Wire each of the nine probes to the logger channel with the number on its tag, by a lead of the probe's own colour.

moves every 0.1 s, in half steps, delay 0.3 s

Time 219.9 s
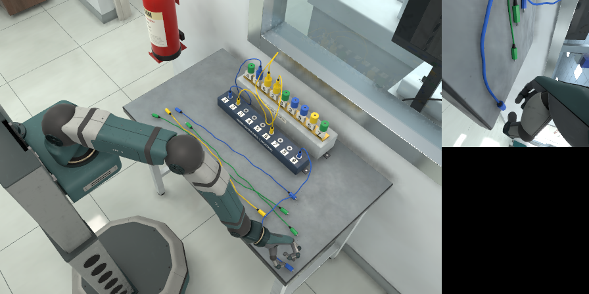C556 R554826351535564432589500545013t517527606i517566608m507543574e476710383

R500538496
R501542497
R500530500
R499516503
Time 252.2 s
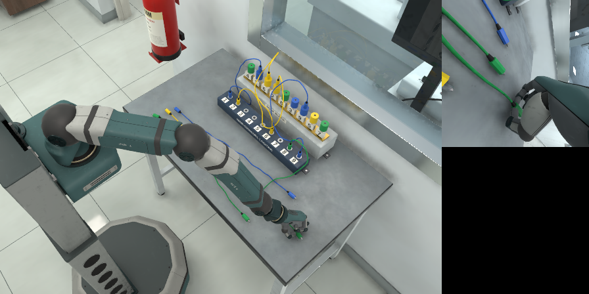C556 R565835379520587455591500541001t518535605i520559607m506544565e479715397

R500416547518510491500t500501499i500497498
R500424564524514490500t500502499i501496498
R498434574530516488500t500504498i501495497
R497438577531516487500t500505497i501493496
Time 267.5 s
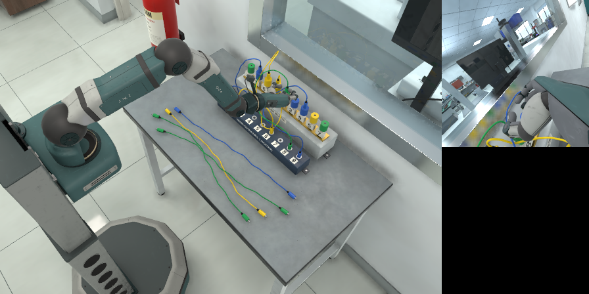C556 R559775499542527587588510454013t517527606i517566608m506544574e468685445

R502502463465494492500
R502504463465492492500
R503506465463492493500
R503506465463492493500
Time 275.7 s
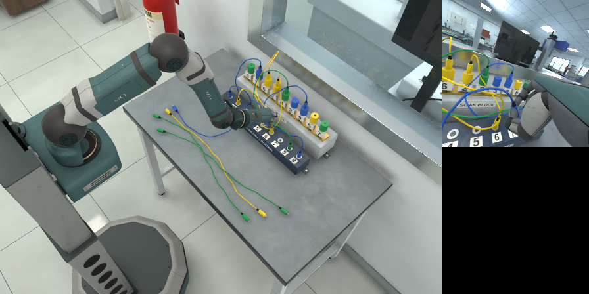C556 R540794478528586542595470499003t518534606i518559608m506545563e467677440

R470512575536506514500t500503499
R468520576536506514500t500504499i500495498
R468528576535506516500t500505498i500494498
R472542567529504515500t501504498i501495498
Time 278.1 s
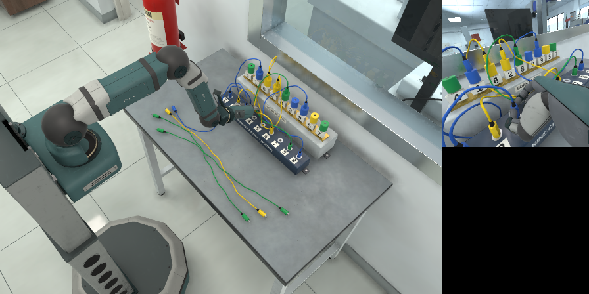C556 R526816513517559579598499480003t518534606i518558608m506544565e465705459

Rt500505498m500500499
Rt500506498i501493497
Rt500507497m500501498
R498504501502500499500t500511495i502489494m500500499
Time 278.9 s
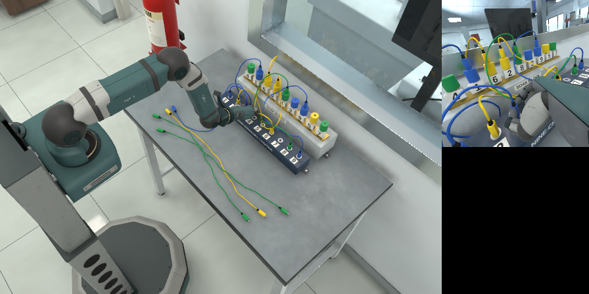C556 R526817513517559579598499480003t518534606i518558608m506545563e465706459

R498518501t503523485m500500499
R496522502504500498500m500500499
R494522501
R493522499
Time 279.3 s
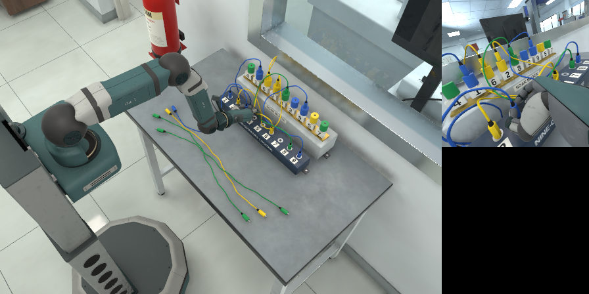C556 R526818513522547585597499475003t518534606i519558608m506545564e465712459

R495526498499500503500
R495526498
R495524498
hold
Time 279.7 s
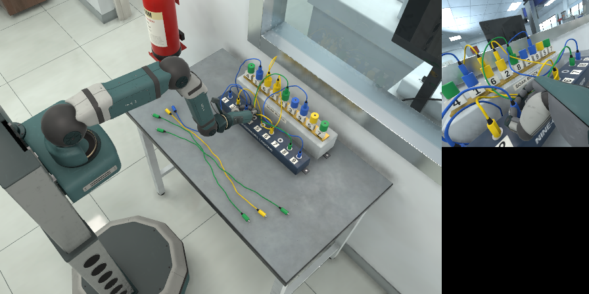C556 R526819514523545586597498475002t520535605i519558608m506545563e465715460

hold
R497508499
R499496498t500521487
R499494498t499515492i503484489m500499502
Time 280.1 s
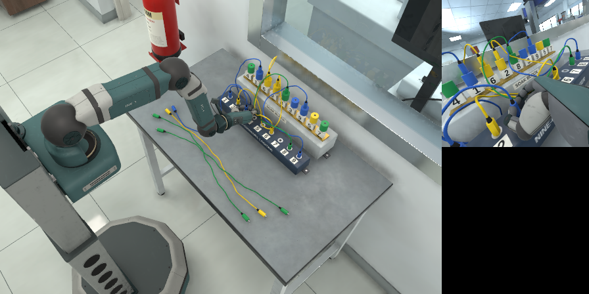C556 R526820513523545586597498475001t522536605i519559608m506545563e465716460

Rt497503498i501496496m500498507
Rt496494502i499506499m500499507
Rt496492503i499507499m500500506
Rt497491503i499507499m500500506
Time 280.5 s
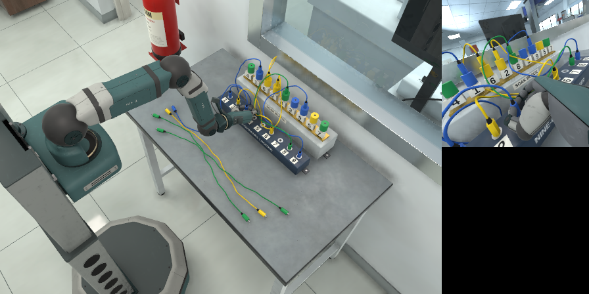C556 R526820513523546586597499475001t521536605i518559609m506545564e465714460

Rt499496500i499504500m500499504
Rt500499499i500501500m500500502
R501498497m500500501
R495486480500502500500
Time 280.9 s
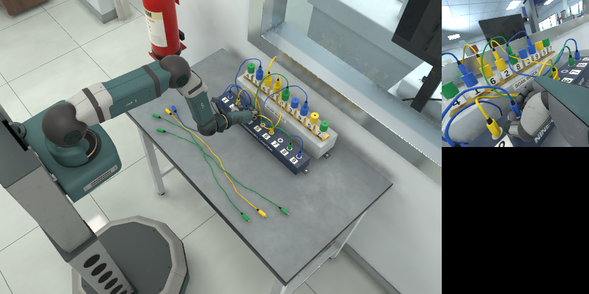C556 R526819513523546586597499475011t517529608i518565607m506544572e465714460

R489468459500506500500
R486442449500506500500t500501500
R483424451500506500500
R463422465492500502500
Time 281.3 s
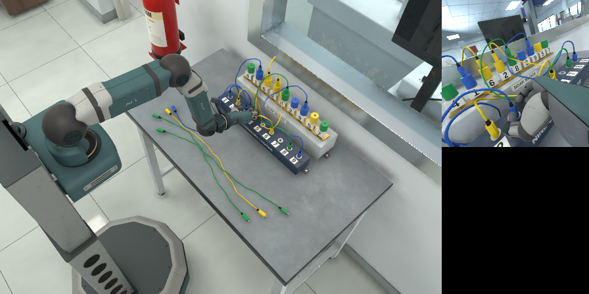C556 R525817510524546586597499474012t517528607i518566607m506543574e465712459

R439432481483492502500
R420458501477484502500
R411484519475478503500
R409498529474474502500
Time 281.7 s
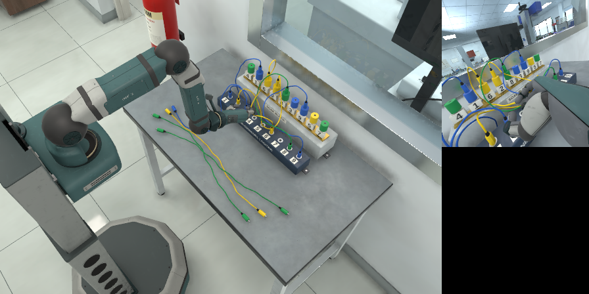C556 R519803501525549584596499472011t517528607i518566607m506543574e466696456

R411504532474472502500
R413512531474472502500
R410518530476472501500
R408524531478470500500
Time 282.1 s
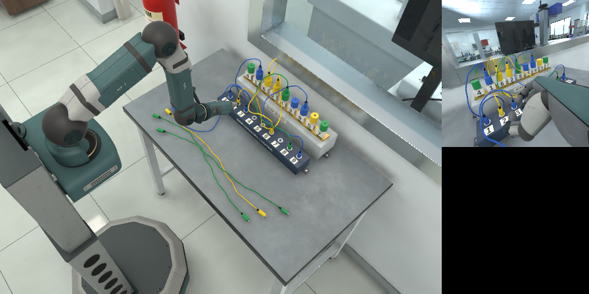C556 R501800504512564576599496488011t517528607i518566607m506543574e459683458

R407532532479470502500
R407540532480470501500
R408544531482470500500
R410550530484470499500
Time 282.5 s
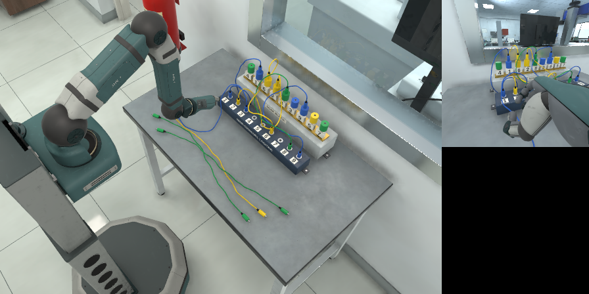C556 R482804509497576565599496509011t517528607i518566607m506543574e452680465

R410554530484470499500
R412558529486470498500
R417558527488472499500
R429552523490476498500
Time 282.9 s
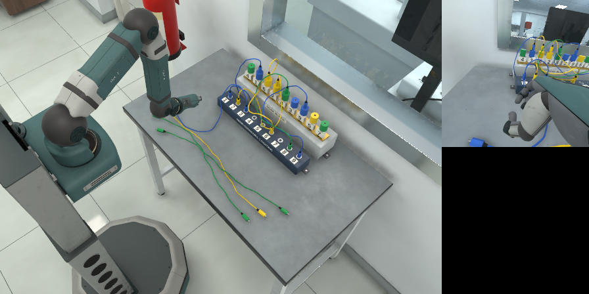C556 R463814515485584552595498531011t517528607i518566607m506543574e445684474

R444540518493482499500
R467522509496490500500
hold
hold
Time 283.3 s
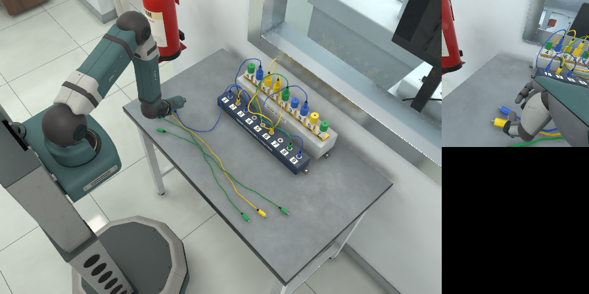C556 R447826520478588541587500548011t517528607i518566607m506543574e437692482

hold
R510510506505506502500
R520520513512512505500
R520528513512512505500
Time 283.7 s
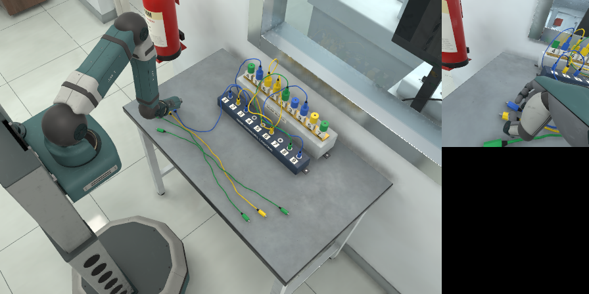C556 R444828520476589539586500551011t517528607i518566607m506543574e434695484

R514530506506508504500
R503520501504504503500
R493512495t499499501
R488510495500498500500
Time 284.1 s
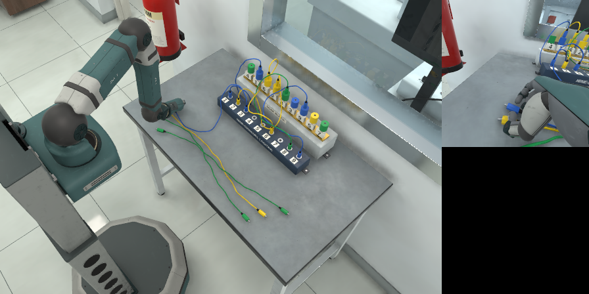C556 R447832523477585547589500545011t517528606i518566607m506543574e436700484

R488510493t498497502
R487516491499498498500t497495503i500499500
R487522491500498500500t497500503i500500501
R490522494t498501503
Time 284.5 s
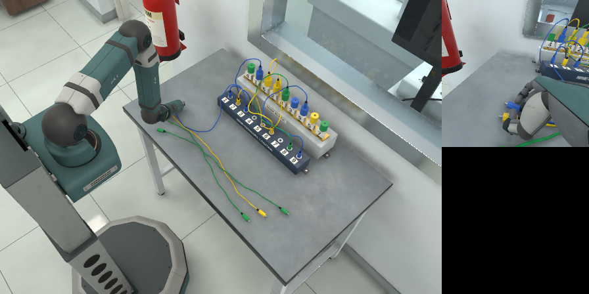C556 R446833523476585548590500544008t519531604i518566607m506543574e435702485

Rt497499504i500501500
R499518498499498498500t497498505
Rt496498505
hold
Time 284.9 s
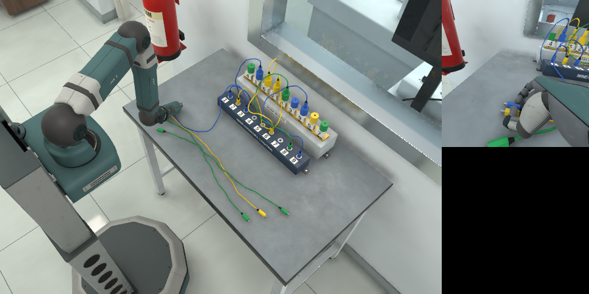C556 R443834521476584548589500545004t521536601i517567608m506543574e435703486

Rt496498504i501494498m500500499
Rt497505501i502486494m500500497
Rt498512496i504479488
Rt498514495i504478487m500500497
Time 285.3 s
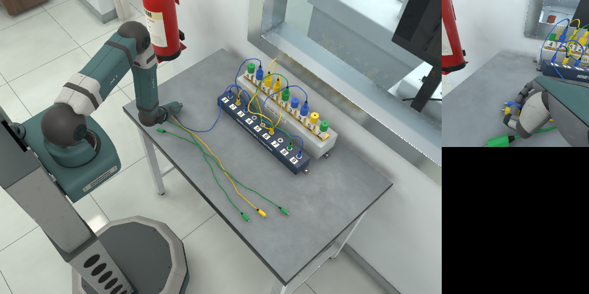C556 R443834521476585548589500546003t522538601i517568608m506543574e435703486

Rt499511496i504481489m500500497
Rt498506500i502488495m500500497
Rt497504501i501492498m500500497
Rt497501502i501494499m500500497
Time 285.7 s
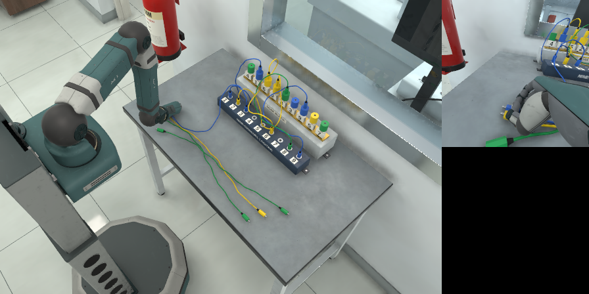C556 R443834521476585547589500546000t522545599i520557603m506543571e435704486

Rt496500503i500495500m500500497
R499514498498500501500t496498504i500497500m500500497
Rt495495505i499500501
Rm500501499
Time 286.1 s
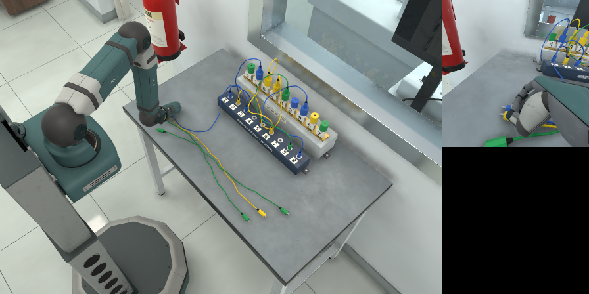C556 R444834521476585548589499546000t523545600i520557605m506543567e435704486

R496512497t494490507i499501502m500500509
R496504497t493488508
R499496498496500502500t492480508i499507501
R512490501489502505500t492478508i499508500
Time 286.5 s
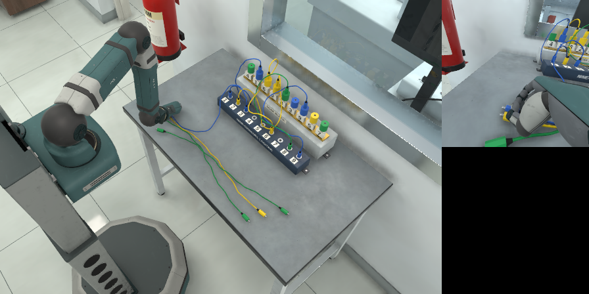C556 R444834521476585548589499546000t522545600i519557606m506544565e435704486

R522490505480504510500t493478506
R517494503477504513500t495485503
R504500498476500514500
R496506495475500512500t502504498
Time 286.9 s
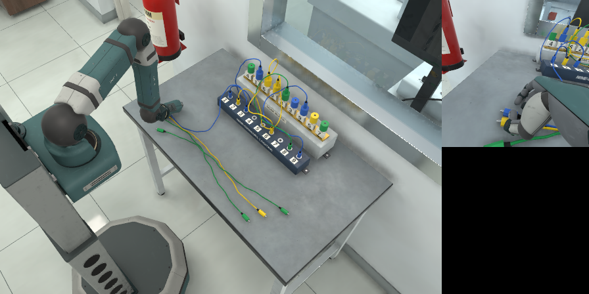C556 R445832521474586543589504545011t517527607i518564608m507543574e435700485

R498508496477500511500t503508498
R502510499486500507500t504508498
R503510501t502507498
R504508503t501505498
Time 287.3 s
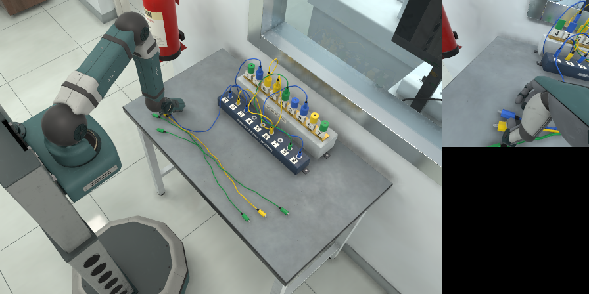C556 R446833521466590528589521542020t514520608i517566608m507543574e435694483

R506506504
R511506504500502500500t500502499
R514504506502502499500
R515504508511502495500t500500501
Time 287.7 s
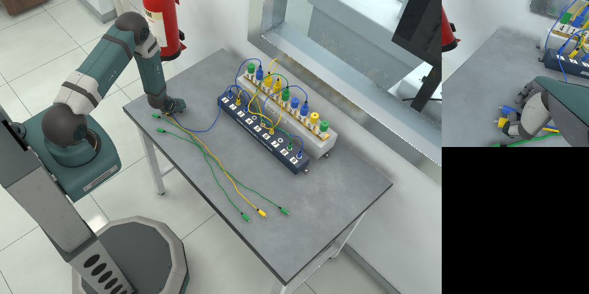C556 R446834521464590524588524541012t517528605i517566608m507543574e435694483

R514506511519502489500t500499502
R514506511524502486500
R514506511526502485500i500501501
R513506509524502486500
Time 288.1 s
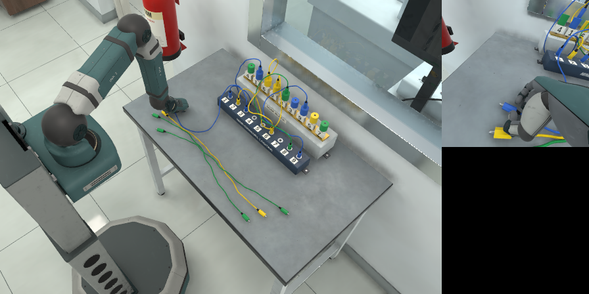C556 R449835523467590529589520541010t517529605i518565607m507543574e436695483

R511504508521502488500
R507502505514502493500
Ri499501501
hold
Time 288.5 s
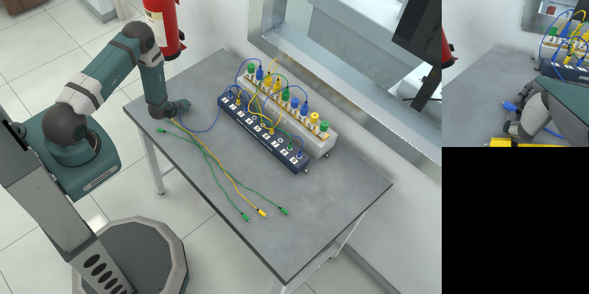C556 R452836525476586545591504542011t518529607i518565607m507543574e438702484

hold
R496504500511508504500
R492504497520514508500t500505500i501495500
R494504496514510506500
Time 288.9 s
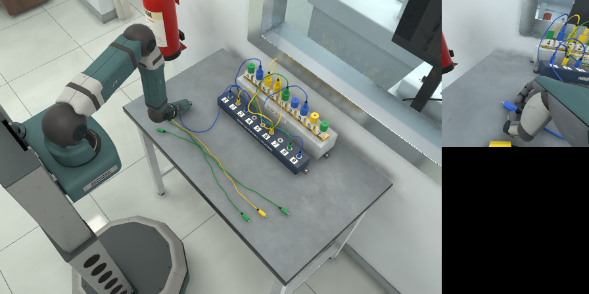C556 R453836526478585548591500541011t518528607i517566608m507543574e438705484

Ri501495500
Ri500497500
hold
Rt500501498i501496498
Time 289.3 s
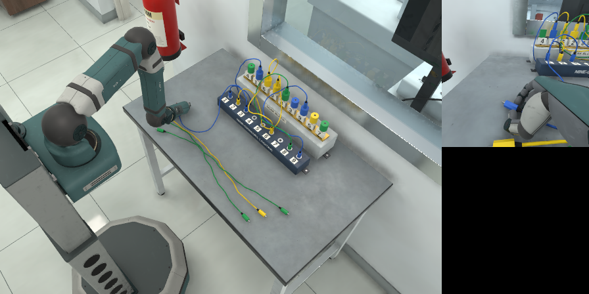C556 R452835526479579557594500535005t518532607i518562608m507543574e438708484

Rt501509495i502489494m500500498
Rt501515492i503484491m500500497
Rt501511495i502488494m500500497
Rt500507497i501491496m500500497
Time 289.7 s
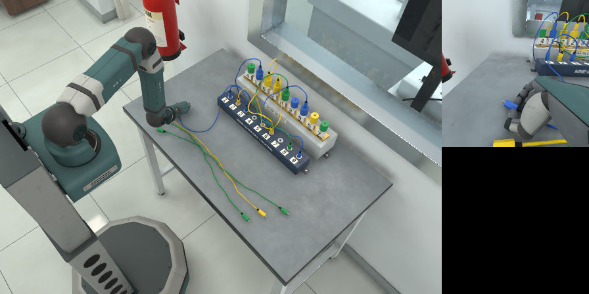C556 R452836526479579557594500535003t518533606i519559607m507543574e438708484

Ri501492496m500500497
Rt500506498i501492497m500500497
Rt501504499i501494498m500500497
R500498500t501502499i501496498m500500497
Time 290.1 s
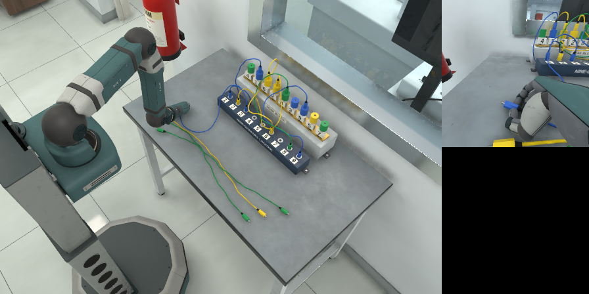C556 R452836526479579557594500535002t518534605i518558607m507544570e438708484

R501474502i501497499m500500497
R504444500499500498500t500502499i501496498m500501498
R521420497498498492500
R539412492495496485500i500496498m500500501
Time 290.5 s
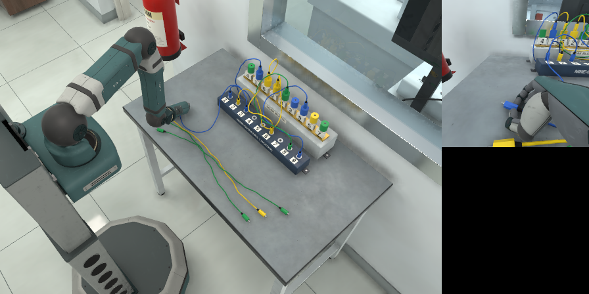C556 R452835526479579557594500535002t518534606i518558608m507544566e438708484

R557418490489492477500
R572426487484490472500t500501499
R580432486483488470500
R582434485482488469500
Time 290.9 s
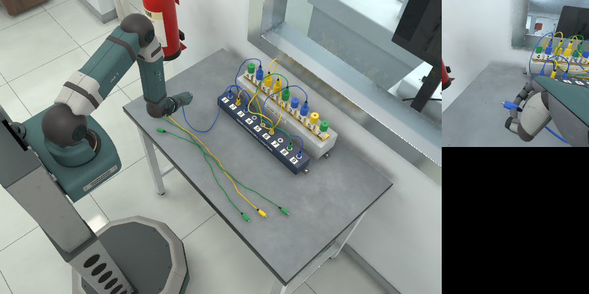C556 R458819524483582555593494537002t518534606i518558608m507544565e439693481

R582436485482488469500
R583436484481488469500
R581438483481488469500t500502499i501495498
R581438483479488470500i501496498
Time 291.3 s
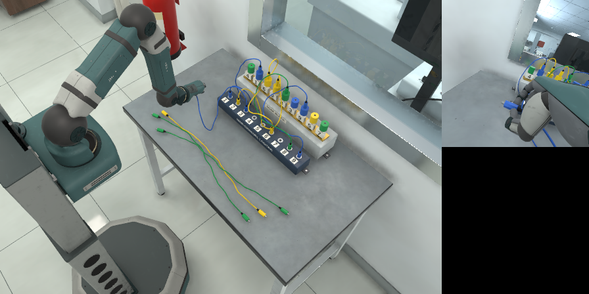C556 R475805521498590543586479547002t518534606i518558608m507544566e444679472

R579440484479488470500
R579440484479488470500m500500499
R579442484477488471500
R582444485475488472500t500503499i501495497
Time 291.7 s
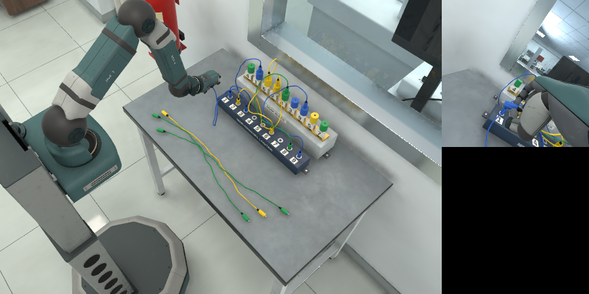C556 R493792517515594530575469558002t518534606i518558608m507544566e446669463

R582448482475488472500i501494497m500501499
R581452483476488474500t500504499m500501498
R582456485476488474500t500505498i501493497
R583460484475488472500i501493496
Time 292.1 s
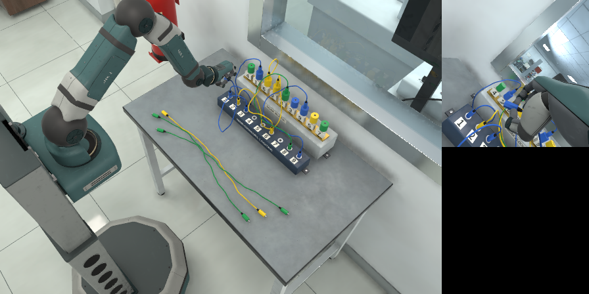C556 R510780514533593517562466570002t518534606i519558608m507544565e447662456

R585466483473488473500
R584472481474490475500i501494497
R585478483473490476500t501504498
R589482481473490476500i501495497m500500499
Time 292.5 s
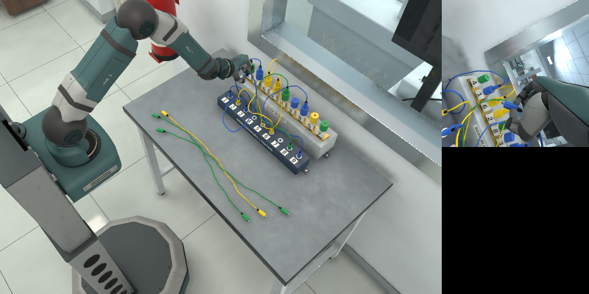C556 R525772511547588506551468580003t517534606i518558608m507545563e449661452

R590490483473490476500
R591494480473490476500t500504498
R591500480471490476500
R591504480471490476500
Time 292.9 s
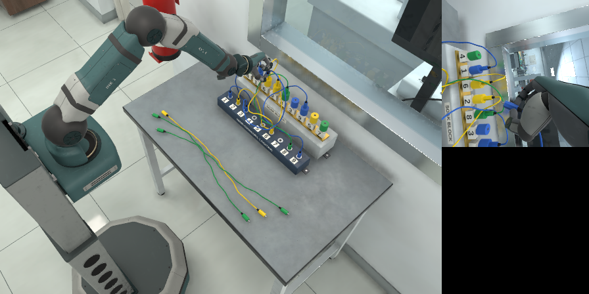C556 R546766506564577492537478590003t518534606i518558608m507545563e454665450

R583520484473490477500
R573540486477492480500
R549560492485494487500
R524572495493498495500
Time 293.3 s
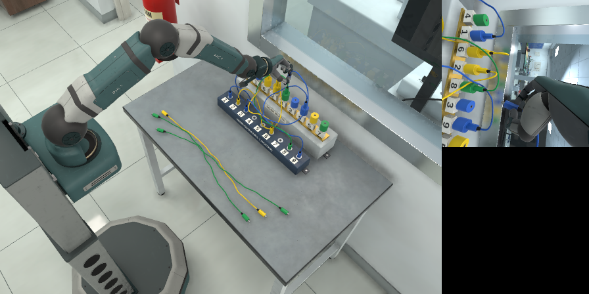C556 R566766502576562483527492596003t518534606i518558608m507545562e461674449

R506572499496500497500
R500562500t500503499i501496498
R498538501t500502499m500500502
Rm500499503
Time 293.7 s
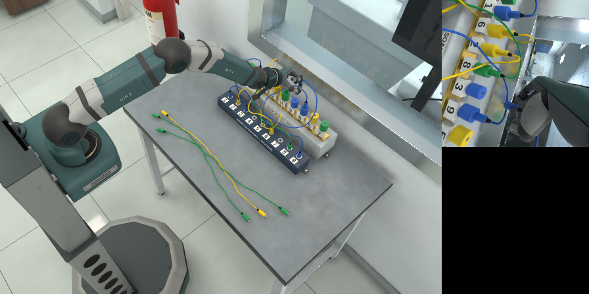C556 R575778500581555480524500597003t518534606i518558608m507545562e467689449

R498500501500500500500m500499503
R498500501t500503499
Rt500502499m500500501
Rm500500501
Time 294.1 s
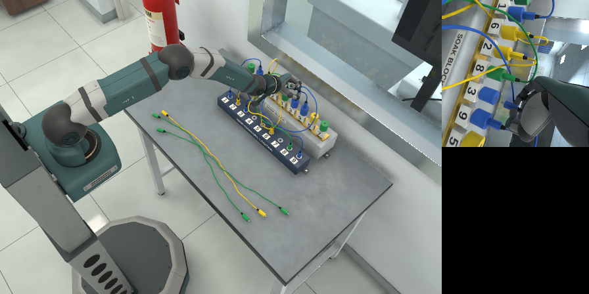C556 R575785500582554480523500597003t518534606i519558608m507544565e469695450

R497506499498500501500
R492514502496498502500m500500501
R493514504
Rt500503499
R501506497i501495498m500500499
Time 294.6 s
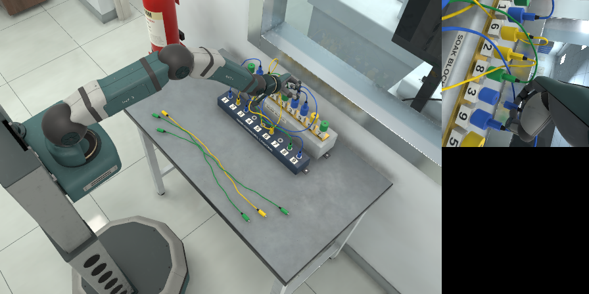C556 R575785500581555480523500597002t517534606i519558608m507544566e469696450

Rt501504498i501494497m500501498
Rt501505498
R501504497497500499500i501493497m500501498
R503504496496498500500m500500498
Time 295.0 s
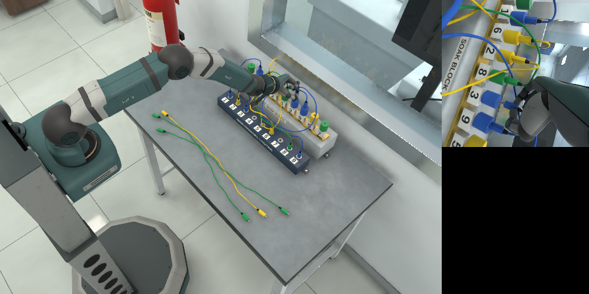C556 R574786501581555480523501597002t517534606i519558608m507544567e469696451

R502504495495498498500i501494497
R502506495
R502510495
R504512494t500504498i501495497
